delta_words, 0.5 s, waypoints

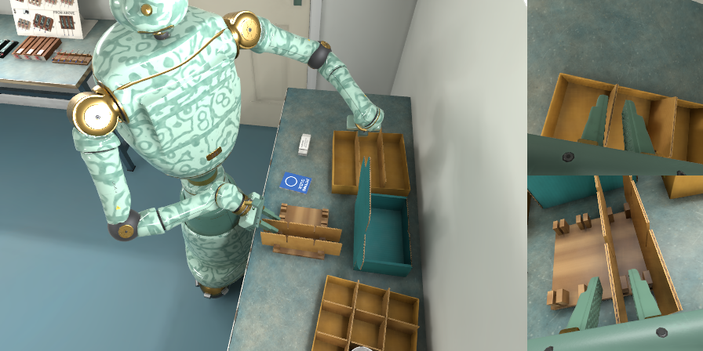R -29 1053 570, 73 67 -15, -19 0 -98, 33. L 296 1005 937, 7 84 54, 99 -1 -12, 19. Base. Camera 1123, -5 81 59, 100 6 0

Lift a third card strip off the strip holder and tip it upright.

R left 1 close 33 L right 0 B500500500
